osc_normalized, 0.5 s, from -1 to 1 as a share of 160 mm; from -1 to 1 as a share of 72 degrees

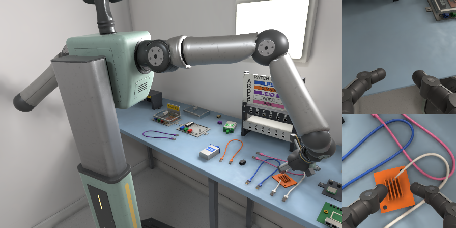R 206 -676 60, 48 33 -82, 63 -78 5, 28, tips 0 -24 145, 23 99 132, 0 22 146, -23 103 129. L 343 440 170, 61 -35 -71, -50 -86 0, 34, tips 0 27 145, 23 -96 135, 0 -25 147, -23 -100 131. Base. Camera -632 -690 660, 77 49 -40, 50 -86 -9

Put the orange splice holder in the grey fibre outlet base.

[0.003, -0.011, 0.001, 0.000, 0.000, 0.000, 0.55, 0.000, 0.000, 0.000, 0.000, 0.000, 0.000, 0.000, 0.000, 0.000, 0.000, 0.000, 0.000, 0.003, 0.002, -0.004, 0.000, 0.000, 0.000, 0.46, 0.000, 0.000, 0.000, 0.000, 0.000, 0.000, 0.000, 0.000, 0.000, 0.000, 0.000, 0.000, 0.000, 0.000, 0.000]
